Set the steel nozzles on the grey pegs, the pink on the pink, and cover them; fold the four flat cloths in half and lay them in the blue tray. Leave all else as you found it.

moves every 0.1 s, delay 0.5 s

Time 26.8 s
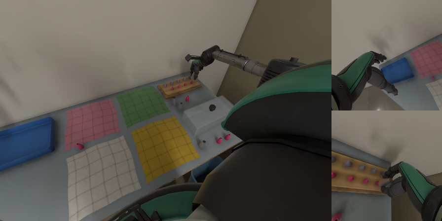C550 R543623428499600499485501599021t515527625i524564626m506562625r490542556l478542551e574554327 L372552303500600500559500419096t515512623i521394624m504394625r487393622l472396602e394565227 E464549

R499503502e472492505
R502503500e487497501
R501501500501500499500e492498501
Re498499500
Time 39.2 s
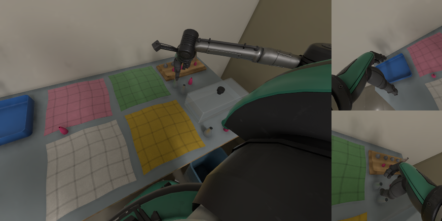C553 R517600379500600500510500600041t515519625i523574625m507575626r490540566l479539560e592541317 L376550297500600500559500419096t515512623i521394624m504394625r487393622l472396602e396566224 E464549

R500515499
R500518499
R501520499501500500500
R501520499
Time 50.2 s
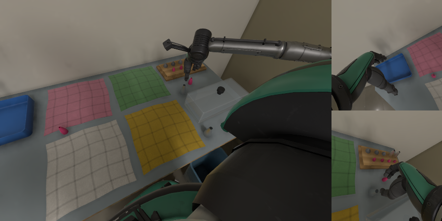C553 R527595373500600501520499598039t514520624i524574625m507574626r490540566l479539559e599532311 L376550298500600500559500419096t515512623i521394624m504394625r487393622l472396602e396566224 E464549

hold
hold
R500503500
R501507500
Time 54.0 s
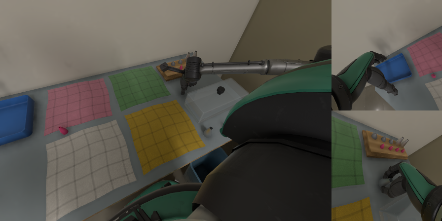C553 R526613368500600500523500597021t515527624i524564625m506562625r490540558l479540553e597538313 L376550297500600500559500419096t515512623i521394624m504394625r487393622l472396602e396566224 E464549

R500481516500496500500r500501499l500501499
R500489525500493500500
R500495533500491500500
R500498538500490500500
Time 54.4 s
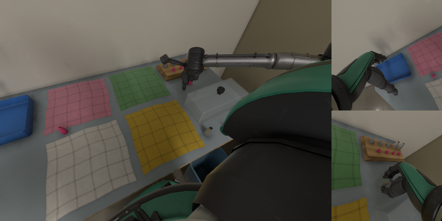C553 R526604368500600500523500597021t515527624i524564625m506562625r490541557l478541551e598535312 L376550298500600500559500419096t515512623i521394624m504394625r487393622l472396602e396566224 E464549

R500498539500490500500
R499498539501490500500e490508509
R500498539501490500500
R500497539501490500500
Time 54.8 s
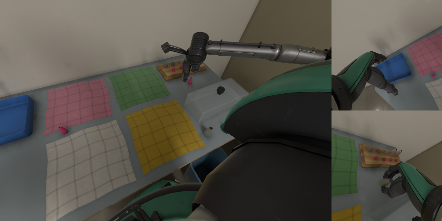C553 R526598378500600500515500599021t515527624i524564625m506562625r490542556l478542551e598534313 L376550298500600500559500419096t515512623i521394624m504394625r487393622l472396602e396566224 E464549

R500499538500490500500
R500499539501490501500
R500498539501490501500
R500498537501490500500
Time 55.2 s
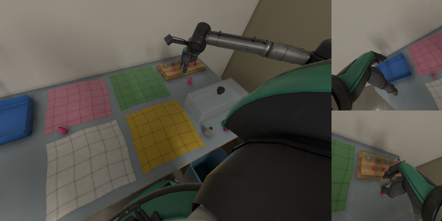C553 R526597393500600500501500600021t515527624i524564625m506562625r490542556l478542550e594538316 L376550298500600500559500419096t515512623i521394624m504394625r487393622l472396602e396566224 E464549

R500498533501489500500
R500501527501491500500
R500505521
R500508514
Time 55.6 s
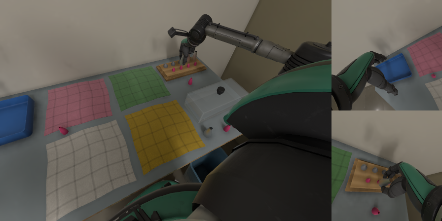C553 R526597407500600499489501599021t515527624i524564625m506562625r490542556l478542550e589542320 L376550298500600500559500419096t515512623i521394624m504394625r487393622l472396602e396566224 E464549

R500509507
R500507502501500500500
hold
R501501499
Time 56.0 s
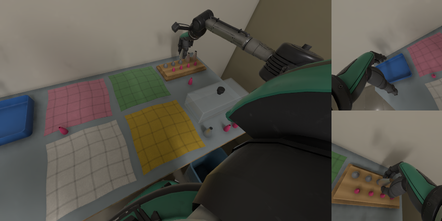C553 R526597420500600499475501597021t514527624i524564625m506562625r490542556l478542550e578547325 L376550298500600500559500419096t515512623i521394624m504394625r487393622l472396602e396566224 E464549

hold
hold
R499502500
R499505500
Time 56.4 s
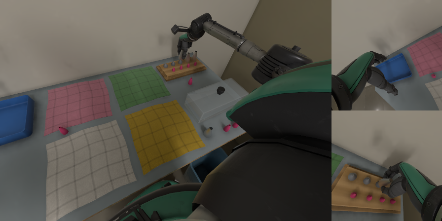C553 R526600422500600499475501597021t514527624i524564625m506562625r490542556l478542550e576548326 L376550298500600500559500419096t515512623i521394624m504394625r487393622l472396602e396566224 E464549

R499508500
R499508500501499500500
R499508500
R500508500
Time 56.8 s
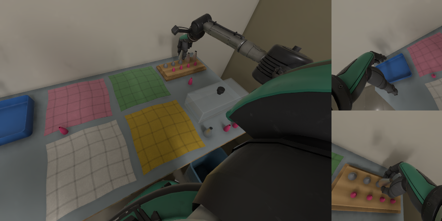C553 R526601422500600500475500597021t514527624i524564625m506562625r490542556l478542550e577548326 L376550298500600500559500419096t515512623i521394624m504394625r487393622l472396602e396566224 E464549

R500507500
R500506499
R500505499
R500504500
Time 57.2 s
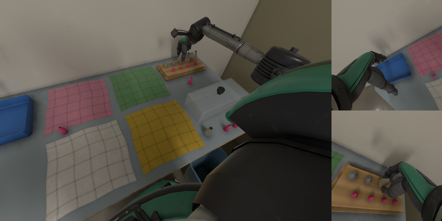C553 R525604422500600500474500597021t514527624i524564625m506562625r490542556l478542550e576549326 L376550298500600500559500419096t515512623i521394624m504394625r487393622l472396602e396566224 E464549

hold
Rt501509498m501498500r500501500
hold
hold
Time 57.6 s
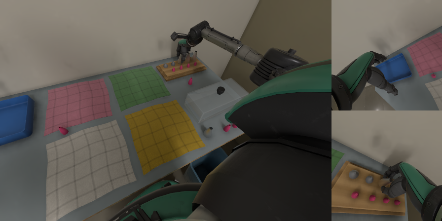C553 R525607422500600501474500597021t514527624i524564625m506562625r490542556l478542550e576550326 L376550298500600500559500419096t515512623i521394624m504394625r487393622l472396602e396566224 E464549

Rt501505499i500497499m500499499
Rt499500500i499500500m499500500r500499500
Rt500499500i500501500m499501500
Rt500498500i500502500m500502500
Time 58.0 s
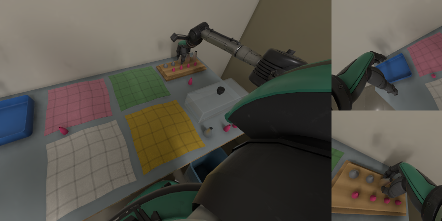C553 R525607422500600501474500597021t514527624i524564625m507562626r490543556l478542550e576550326 L376550298500600500559500419096t515512623i521394624m504394625r487393622l472396602e396566224 E464549

Rt500498500i500502500m500503500
Rt500497500i500503500m500503500
Rt500493500i500508500m500510500r500499503l500498503
Rt501496500r500499504l500499503
Rr500497505l501498506
Rr500499506l501499503
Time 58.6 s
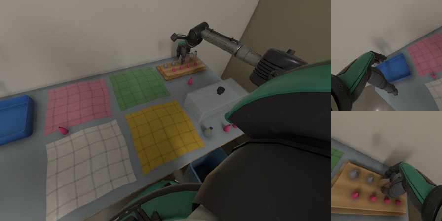C553 R525607422500600501474499597025t514525624i524566625m506564626r490542556l478542550e576550326 L376550298500600500559500419096t515512623i521394624m504394625r487393622l472396602e396566224 E464549

hold
Rr500501503l500500502
Rr500500502
hold
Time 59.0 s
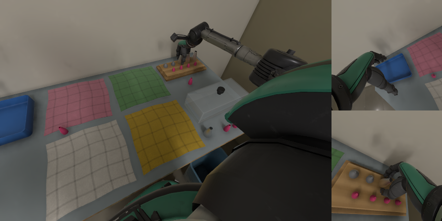C553 R525607422500600501474499597039t515519624i524574625m506574626r490541559l478541553e576550326 L376550298500600500559500419096t515512623i521394624m504394625r487393622l472396602e396566224 E464549

Rl500500502
hold
R500494500e499497499 L501494499e501495500
R500486500l501500501e497494498 L501486499e502487499
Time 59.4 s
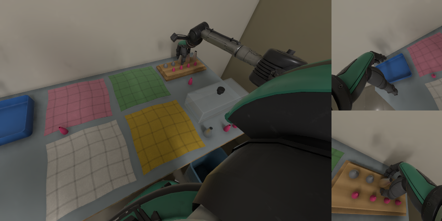C553 R525607422500600501474499597040t515519624i524574625m506575626r490540566l478540558e576550326 L376550298500600500559500419096t515512623i521394624m504394625r487393622l472396602e396566224 E464549

R500476500e495489496 L501476499e503477498
R500472499e494487495 L501472499e503472498
R500470499e494485496 L501470499e503471499
R500475499e494485496 L500475500e503475498
R499479500e494484497 L499479500e504477497
R499481500e494484497 L499481500e504478496
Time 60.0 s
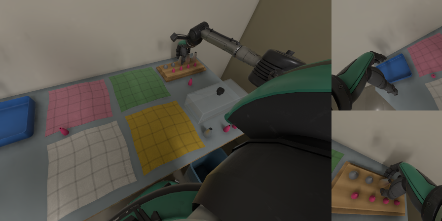C553 R524606423500600501474499597040t515519624i524574625m506575626r490540566l479539560e574551326 L376550298500600500559500419096t515512623i521394624m504394625r487393622l472396602e396564225 E464549

R500479500e494484497 L500479500e503477497
R500480499e493485497 L500480500e503478497
R500483500e492486496 L500482500e504480497
R500488500e490488496 L500488501e505483495
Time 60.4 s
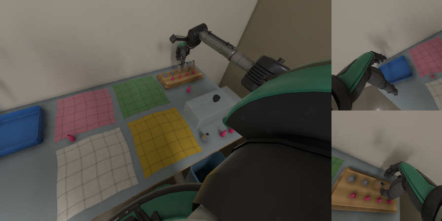C551 R522605426500600501474499597040t515519624i524574625m506575626r490540566l479539560e570555327 L374548300500600500559500419096t515512623i521394624m504394625r487393622l472396602e395564228 E464549

R500496500e492496497 Le503492497
hold
hold
L499498500
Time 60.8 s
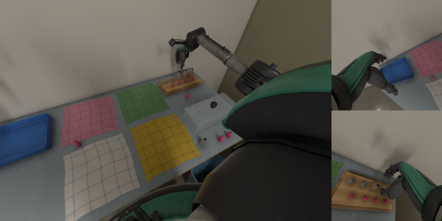C550 R521606428500600500474500597040t515519624i524574625m506575626r490540566l479539560e566558328 L373549302500600500559500419096t515512623i521394624m504394625r487393622l472396602e395564229 E464549

hold
L500499499
R504499496
R508499490500499500500
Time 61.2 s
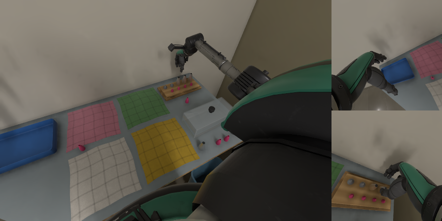C550 R520610429500600500474500597040t515519624i524574625m506575626r490540566l479539560e562562328 L372553304500600499559500419096t515512623i521394624m504394625r487393622l472396602e396566229 E464549

R516500484500498500500
R522501478500496500500
R527501473499496500500
R529500469499496500500
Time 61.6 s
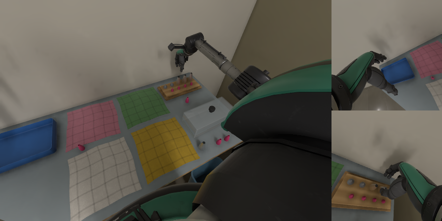C550 R520610429500600500474500597040t515519624i524574625m506575626r490540566l479539560e563562328 L372553304500600500559500419096t515512623i521394624m504394625r487393622l472396602e396566228 E464549

R530500468499496500500
R530500468499495500500
R528500471499496500500
R525499474500496500500
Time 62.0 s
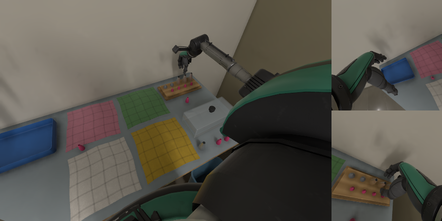C550 R527610422500600501471499596040t515519624i524574625m506575626r490540566l479539560e577561322 L372553304500600500559500419096t515512623i521394624m504394625r487393622l472396602e396566228 E464549

R522499477500496501500e517423497
R522500475499496501500e501408503
R530499472499497500500
R532500468499496500500
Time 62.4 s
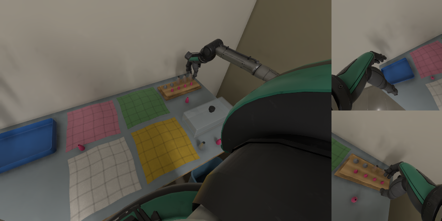C550 R539610409501600501466500594040t515519624i524574625m506575626r490540566l479539560e594550314 L372552304500600500559500419096t515512623i521394624m504394625r487393622l472396602e395566228 E464549

R535499469500497500500
R535500469500497500500
R534501468499496500500
R530502466499496500500
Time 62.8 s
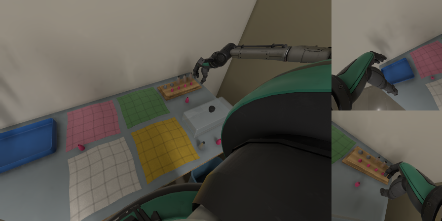C550 R547611401500600501461499592040t515519624i524574625m506575626r490540566l479539560e598526313 L372552304500600500559500419096t515512623i521394624m504394625r487393622l472396602e395566229 E464549

R527503464499496500500
R524503463499496500500
R521503461499496500500
R520503460499496500500
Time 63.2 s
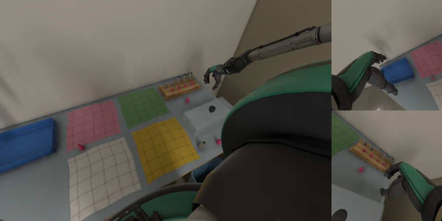C550 R560611388500600501456499590040t515519624i524574625m506575626r490540566l479539560e598507308 L372552304500600500559500419096t515512623i521394624m504394625r487393622l472396602e396566229 E464549

R519504459499496500500e513503461
R518504460499496500500
R519504460499495500500
R519504460499495500500
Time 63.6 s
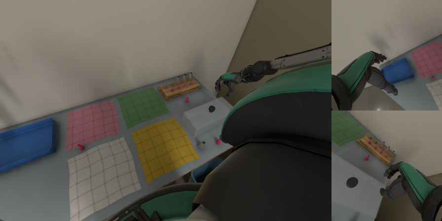C550 R571612374500600501451500587040t515519624i524574625m506575626r490540566l479539560e606508294 L372552304500600500559500419096t515512623i521394624m504394625r487393622l472396602e395566229 E464549

R518505460499495500500
R515511467499496500500
R510517476
R506522487
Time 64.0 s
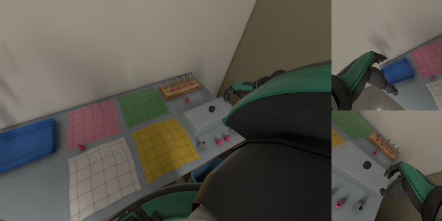C550 R579613358500600501446500584040t515519624i524574625m506575626r490540566l479539560e612509278 L372552304500600500559500419096t515512623i521394624m504394625r487393622l472396602e395566229 E464549

R503524494
R501522499
R500517500
R500509500
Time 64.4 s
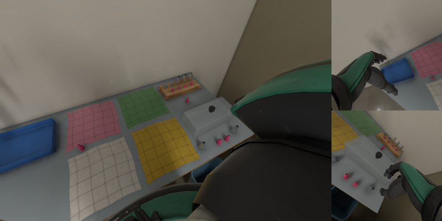C550 R586615344501600500441500581040t515519624i524574625m506575626r490540566l479539560e614515261 L372552304500600500559500419096t515512623i521394624m504394625r487393622l472396602e395566229 E464549

hold
R500500500
hold
hold
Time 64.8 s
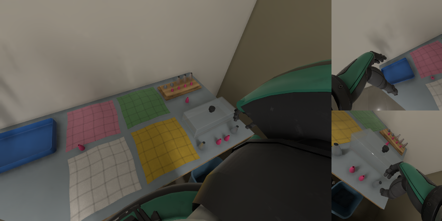C550 R588624340500600500440500580040t515519624i524574625m506575626r490540566l479539560e615521260 L372552304500600500559500419096t515512623i521394624m504394625r487393622l472396602e395566228 E464549

R500503500
R500507500
R499511501e501506506
R499514501e501508508
R499517501e501511508
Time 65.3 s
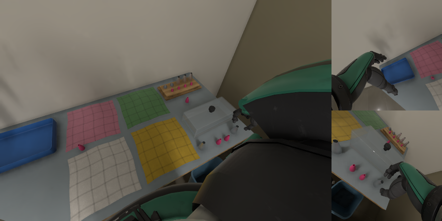C550 R588627340501600500440500580040t515519624i524574625m506575626r490540566l479539560e616522261 L372552304500600500559500419096t515512623i521394624m504394625r487393622l472396602e396566229 E464549

R498518501e501514506
R498517501e501514505
R498516501e500513507
R499513501e500510505
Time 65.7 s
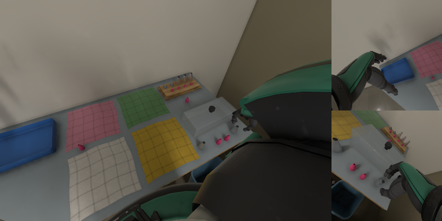C550 R588629340500600500440500580040t515519624i524574625m506575626r490540566l479539560e616524262 L372552304500600500559500419096t515512623i521394624m504394625r487393622l472396602e395566229 E464549

R499510500e500507502
R500503500500500501500e500503501
R500502500e500502501
hold
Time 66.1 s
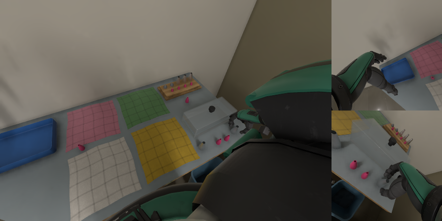C550 R587637341500600500440500580040t515519624i524574625m506575626r490540566l479539560e616530265 L372553304500600500559500419096t515512623i521394624m504394625r487393622l472396602e395566228 E464549

hold
hold
Rt500505500i500495500m500494500
hold
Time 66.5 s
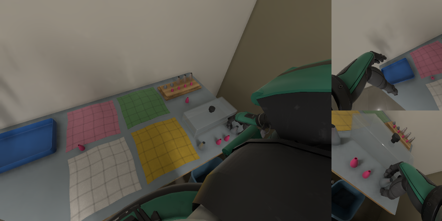C550 R587640341500600500440500580040t515519624i524574625m506575626r490540566l479539560e616532266 L372552304500600500559500419096t515512623i521394624m504394625r487393622l472396602e396566228 E464549

Ri500495500m500494500
Rt500504500i500495500m500494500
Rt500504500i500495500m500494500
Rt500504500i500495500m500494500
Rt500499500i500495500m500499499
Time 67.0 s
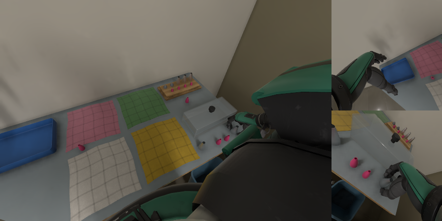C550 R587641341500600500440500580035t515522624i524572625m506571626r490540566l479539560e616532266 L372553304500600500559500419096t515512623i521394624m504394625r487393622l472396602e396566228 E464549

Rt500504499i500498499m500498498l500500499
Rt501509498i499498499m500496498r500501498l500500498
Rm500497499r500500497l500500497
Ri499497499r500500497
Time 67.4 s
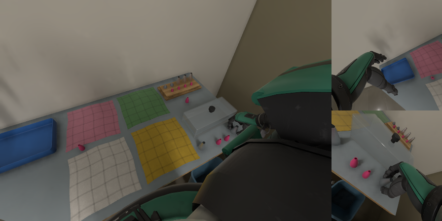C550 R587641341500600500440500580024t515526624i524566626m506565626r490540566l479539560e616532266 L372552304500600500559500419096t515512623i521394624m504394625r487393622l472396602e395566228 E464549

Rm500497499r500500497l501500498
Rt500507498i500496499r500500497l501501498
Rt500508498m500496499r500500497l500500498
Rr500500497l500500498
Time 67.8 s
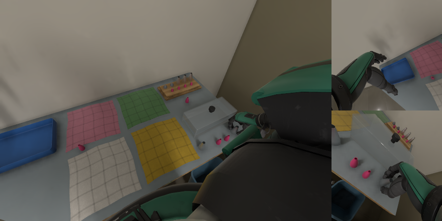C550 R587641341500600500440500580023t515526624i524565625m506564625r490540565l479540559e616532266 L372552304500600500559500419096t515512623i521394624m504394625r487393622l472396602e396566228 E464549

Rl500500498
Rr500501498l500501498
Rl500501498e500505494
Rr499501498
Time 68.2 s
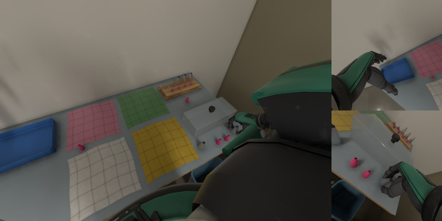C550 R587641341500600500440500580022t516527624i523565625m506564625r490540561l479540556e616532266 L372552304500600500559500419096t515512623i521394624m504394625r487393622l472396602e396566228 E464549

R500494500
R500488500r499501499l500501499
R500479500
R500474500
